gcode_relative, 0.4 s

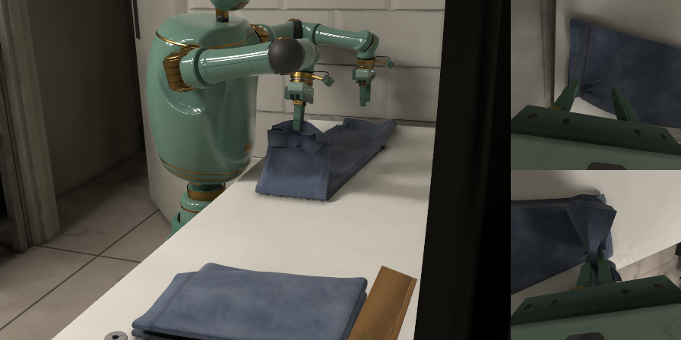R 345 -81 175, 0 -35 -94, 1 -94 35, 9. L 410 498 117, 0 0 -100, 0 -100 0, 60. Base. Camera 923 -1831 700, -36 87 -33, 93 37 -4

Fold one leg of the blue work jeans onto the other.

T1 G91 G1 X0.5 Y49.1 Z-33.5 A-7.2 B0.3 C0.4 S7.2
